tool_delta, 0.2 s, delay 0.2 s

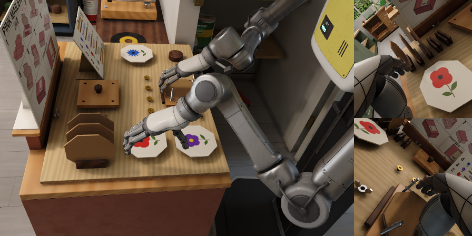R 101 693 864, -6 100 7, -99 -5 -14, 104, tips 7 -25 126, 25 128 125, 7 128 126, -11 129 121. L 18 643 561, 0 100 0, 99 0 14, 104, tips 7 26 126, 25 -127 126, 7 -128 125, -11 -129 122. Base. Camera 735, 8 69 72, 99 -11 0

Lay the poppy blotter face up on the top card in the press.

R503533457500521501500t500500500i500499500m500500500r499500500 L547487504t500500501i500500500m500499500r500500500
